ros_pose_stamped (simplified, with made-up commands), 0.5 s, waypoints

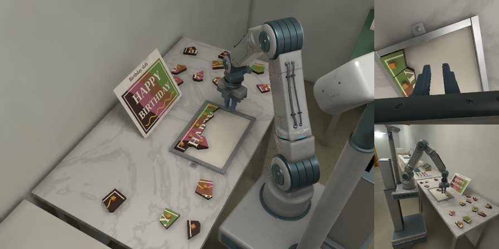R 436 -233 78, 0 0 -100, -100 6 0, 19. Base. Camera -106 705 1124, 43 -53 -73, -78 -63 0
pose: {position: {x: 0.4364, y: -0.2328, z: 0.0778}, orientation: {x: -0.684, y: 0.730, z: 0.000, w: 0.001}}
gripper: {position: 0.0193}
base: {forward: 0.0000, left: 0.0000, turn_left: 0.000}

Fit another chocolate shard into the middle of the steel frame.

pose: {position: {x: 0.4264, y: -0.4401, z: 0.0766}, orientation: {x: -0.852, y: 0.524, z: -0.002, w: 0.001}}
